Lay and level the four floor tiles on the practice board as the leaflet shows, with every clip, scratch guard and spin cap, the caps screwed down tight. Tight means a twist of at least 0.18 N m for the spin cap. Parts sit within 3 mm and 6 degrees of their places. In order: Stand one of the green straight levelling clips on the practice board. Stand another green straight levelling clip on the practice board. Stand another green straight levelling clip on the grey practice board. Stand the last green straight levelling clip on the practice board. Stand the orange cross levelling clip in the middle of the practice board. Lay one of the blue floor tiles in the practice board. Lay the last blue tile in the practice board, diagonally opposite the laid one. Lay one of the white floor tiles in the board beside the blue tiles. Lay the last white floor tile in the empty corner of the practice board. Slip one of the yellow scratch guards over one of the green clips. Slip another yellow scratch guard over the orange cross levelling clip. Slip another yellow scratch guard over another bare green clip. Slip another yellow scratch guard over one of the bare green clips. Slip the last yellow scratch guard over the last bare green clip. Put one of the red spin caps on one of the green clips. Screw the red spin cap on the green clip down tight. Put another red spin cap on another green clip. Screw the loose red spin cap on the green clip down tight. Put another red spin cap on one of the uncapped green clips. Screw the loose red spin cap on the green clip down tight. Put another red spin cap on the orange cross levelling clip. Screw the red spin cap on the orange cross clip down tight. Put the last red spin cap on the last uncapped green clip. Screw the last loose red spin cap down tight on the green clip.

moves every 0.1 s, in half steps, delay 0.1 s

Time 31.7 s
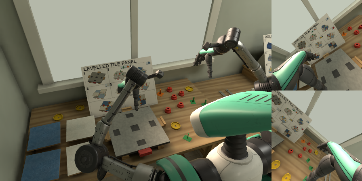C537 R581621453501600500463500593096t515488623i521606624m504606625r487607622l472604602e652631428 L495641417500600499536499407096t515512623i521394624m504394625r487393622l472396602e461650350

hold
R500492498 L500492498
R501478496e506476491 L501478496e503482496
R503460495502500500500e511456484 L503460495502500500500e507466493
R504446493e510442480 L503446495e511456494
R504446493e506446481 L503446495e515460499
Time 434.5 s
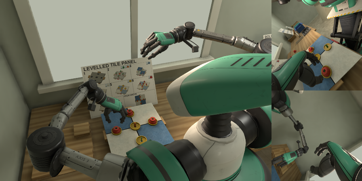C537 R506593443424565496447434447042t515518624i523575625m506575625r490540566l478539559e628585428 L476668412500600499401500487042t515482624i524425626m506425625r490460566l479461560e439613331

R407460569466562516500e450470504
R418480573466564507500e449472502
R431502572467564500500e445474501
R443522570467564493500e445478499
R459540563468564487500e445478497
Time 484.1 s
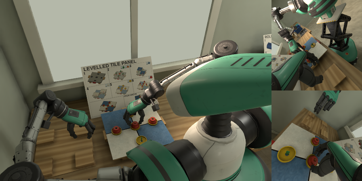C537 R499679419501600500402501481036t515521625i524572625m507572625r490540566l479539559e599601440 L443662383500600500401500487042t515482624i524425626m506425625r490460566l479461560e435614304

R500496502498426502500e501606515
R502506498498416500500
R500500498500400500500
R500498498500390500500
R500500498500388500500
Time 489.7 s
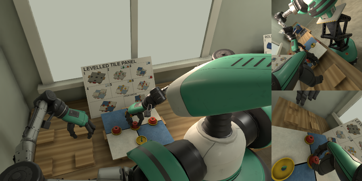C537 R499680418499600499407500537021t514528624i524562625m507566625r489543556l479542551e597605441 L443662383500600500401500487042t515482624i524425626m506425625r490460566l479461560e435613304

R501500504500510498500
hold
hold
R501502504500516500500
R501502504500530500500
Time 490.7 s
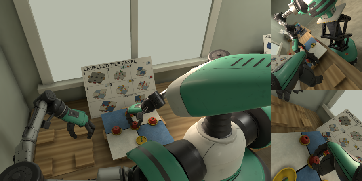C537 R498680418499600500417500556021t513528624i524561625m507567625r489543556l479542551e593605441 L443662383500600500401500487042t515482624i524425626m506425625r490460566l479461560e435613304

hold
R500500500500500500500
hold
Rt511526491m499485494
hold
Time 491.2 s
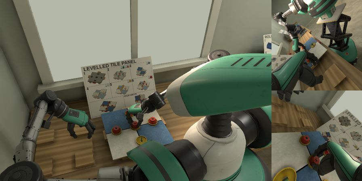C537 R498680418499600500417499556021t514528624i524561625m507567625r489543556l479542551e593605441 L443662384500600500401500487042t515482624i524425626m506425625r490460566l479461560e435613304

R500500500500500500500
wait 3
Rt510525491i498490496
R500500502498498498500t505512497i499495499m499493498
R501500504498488498500t500499500i500501500m500500501
R501500504498476498500m500501500
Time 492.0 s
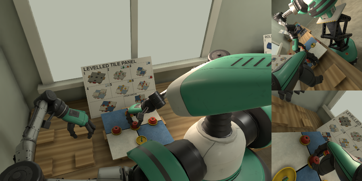C537 R498680418500600500415500553022t514527624i524562625m507567625r489543556l479542551e594605441 L443662384500600500401500487042t515482624i524425626m506425625r490460566l479461560e435613304

R501496504500468498500t500499500i500502500m500502500
R502478502500470500500t500499500i500502500m500503500
R502456500500476500500t500498500i500503500m500504500e525472497
R500440500500486500500t500492500i500511500m500508500r500500503l500499501e518464493 Le500500500
R500440498t501493500i499510500m500506500r500498506l501498505e512468492
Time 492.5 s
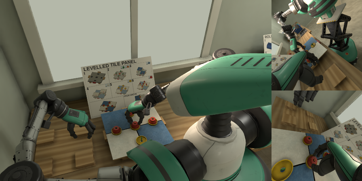C537 R499674419500600500405500532029t514524624i525566625m507571625r489543556l478542551e599600440 L443662384500600500401500487042t515482624i524425626m506425625r490460566l479461560e435613304

R500462498m500503500r500499504l500499504
R500484500498500500500r501497504l500499503
Rr501498504l500500502
hold
Rr500500502l500500502 B499499500
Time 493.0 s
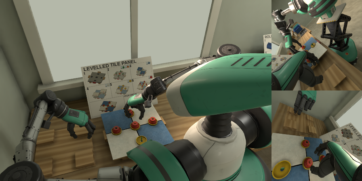C537 R499668418500600499405501531042t515518624i524575625m507575625r491540564l478540556e600598439 L443662384500600500401500487042t515482624i524425626m506425625r490460566l479461560e435613304

Rr499501501 B493495501
Rr499501501l500500502 B482489503
B472483504
Rr500500501 B469481505
Rl501499501 B475484504
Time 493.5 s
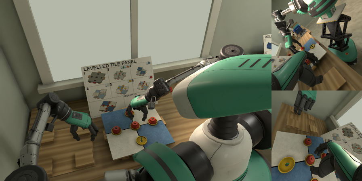C537 R506668414501600499405501530042t515518624i524575625m507575625r490540566l478540559e610598435 L451662379500600500401500486042t515482624i524425626m506425625r490460566l479461560e446613298

B486491502
hold
hold
hold
hold
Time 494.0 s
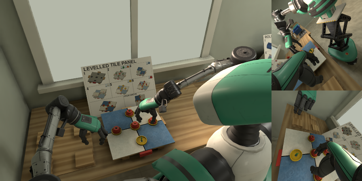C537 R511668412501600499404501529042t515518624i524575625m507575625r490540566l479539559e613598434 L456662376500600500401500486042t515482624i524425626m506425625r490460566l479461560e450613296

hold
hold
hold
hold
hold
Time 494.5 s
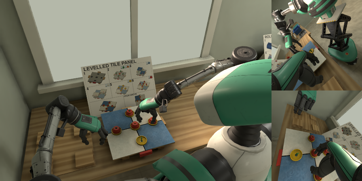C537 R512668411500600499404501529042t515518624i524575625m507575625r490540566l479539559e613598434 L457662376500600500401500486042t515482624i524425626m506425625r490460566l479461560e450613296

hold
R514502523500504500500 L490498488e497512493
R527506550500510500500 L472498476e498514487
R538512577500516500500 L454500464e500512478
R541504592502518502500 L445490460e502498478
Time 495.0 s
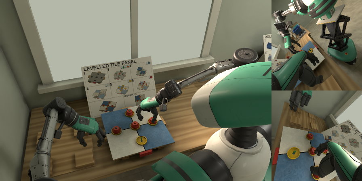C537 R515669418500600499406501534042t515518624i524575625m507575625r490540566l479539559e620601434 L453662372500600500401500486042t515482624i524425626m506425625r490460566l479461560e450615293

R550516598500520500500 L451500458e501500484
R551514600500520500500 L464498468
R551514602500520498500 L481498484
R549516602500520498500e538510493
R549514602500520500500e532508492
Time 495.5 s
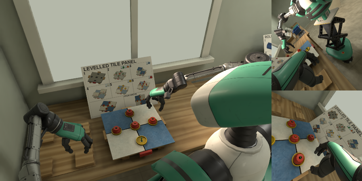C537 R528672444500600499414501550042t515518624i524575625m507575625r490540566l479539559e633606433 L443661365500600500401500486042t515482624i524425626m506425625r490460566l479461560e451615290

R549512600502520500500e528510493 L500500500
R549514600502520500500e524512494
R549512600502520500500e515514497
R549512602502522500500e511512498
R549514600500522500500e502506500
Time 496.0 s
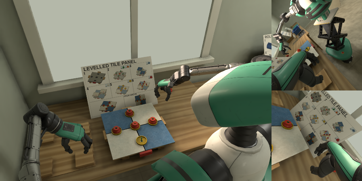C537 R540676471500600499424500565042t515518624i524575625m507575625r490540566l479539559e639609431 L443661365500600500401500486042t515482624i524425626m506425625r490460566l479461560e451614290

R549514600500520500500
R549512600502520500500
R549512600502520498500
R546512595502520498500
R539510581502516500500
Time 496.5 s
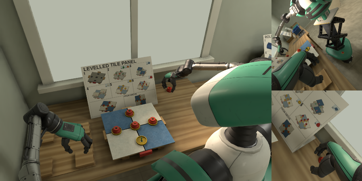C537 R553680497500600499438501578042t515518624i524575625m507575625r490540566l479539559e636611433 L443661365500600500401500486042t515482624i524425626m506425625r490460566l479461560e451614290

R530508563502512500500
R515502536502508500500
R506500511
hold
hold
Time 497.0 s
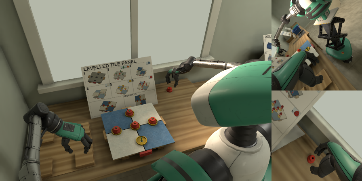C537 R558681509500600500444500583042t515518624i524575625m507575625r490540566l479539559e634613434 L443661365500600500401500486042t515482624i524425626m506425625r490460566l479461560e451614290

hold
hold
R496516507e487502504
R493532515e474506507
R492542521
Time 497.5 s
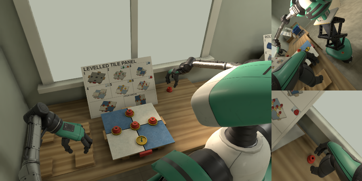C537 R557684510500600500444500583042t515518624i524575625m507575625r490540566l479539559e631614434 L443661365500600500401500486042t515482624i524425626m506425625r490460566l479461560e451614290

R492544521
R495542517
R495536513
R498522508
hold
